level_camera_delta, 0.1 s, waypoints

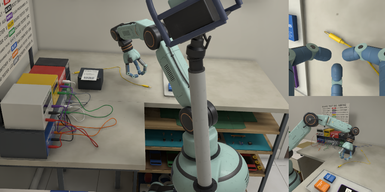R 25 770 1528, 46 87 -16, -76 48 44, 19, tips 0 -18 133, 15 9 133, -15 9 132. Base. Camera 1683, 3 51 86, 100 -6 0

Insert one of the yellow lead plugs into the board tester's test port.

R498502502489484497501i500500500m500500500 B500500500
